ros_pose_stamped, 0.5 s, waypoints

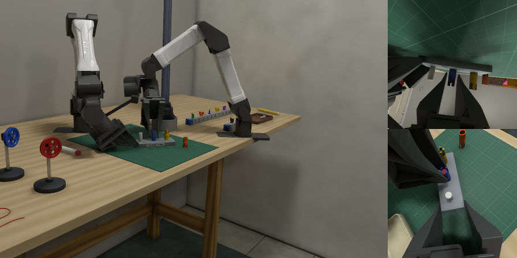R 228 -100 819, -16 59 -79, 96 27 1, 52. L 201 -38 836, 79 12 -61, -14 99 1, 24. Camera 1384 -18 1186, -96 9 -27, 8 100 5
right_pose: {position: {x: 0.2277, y: -0.1002, z: 0.8195}, orientation: {x: -0.571, y: -0.755, z: -0.198, w: 0.255}}
right_gripper: {position: 0.0517}
left_pose: {position: {x: 0.2008, y: -0.0377, z: 0.8365}, orientation: {x: -0.063, y: 0.894, z: 0.034, w: 0.441}}
left_gripper: {position: 0.0236}

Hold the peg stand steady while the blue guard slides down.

right_pose: {position: {x: 0.2257, y: -0.1044, z: 0.8219}, orientation: {x: -0.571, y: -0.755, z: -0.191, w: 0.260}}
right_gripper: {position: 0.0680}
left_pose: {position: {x: 0.1983, y: -0.0342, z: 0.8393}, orientation: {x: -0.062, y: 0.896, z: 0.043, w: 0.438}}
left_gripper: {position: 0.0350}
